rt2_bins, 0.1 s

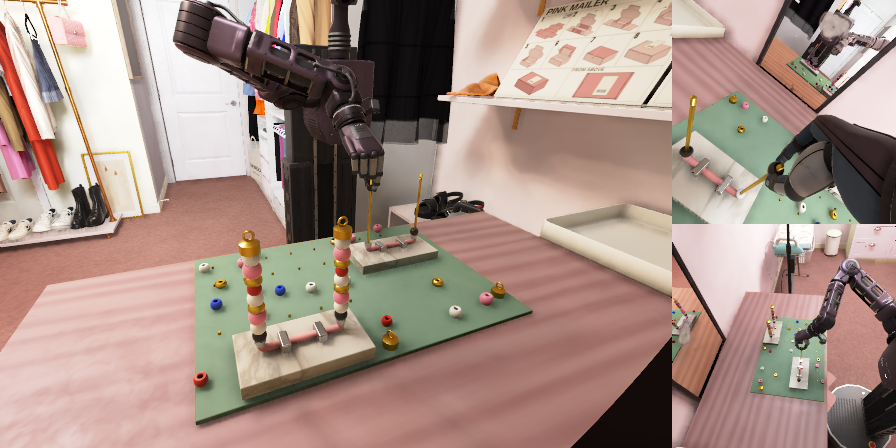R 466 -119 184, 0 11 -99, 100 -1 0, 7, tips 14 24 104, 13 50 106, 6 38 53, -8 36 47, -18 35 43. Base. Camera 993 -434 370, -83 38 -41, 41 91 1

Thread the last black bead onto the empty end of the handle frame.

0 129 127 126 140 128 128 255 128 128 128 128 128 128 128 128 128 128 128 128 128 128 128 128 128 128
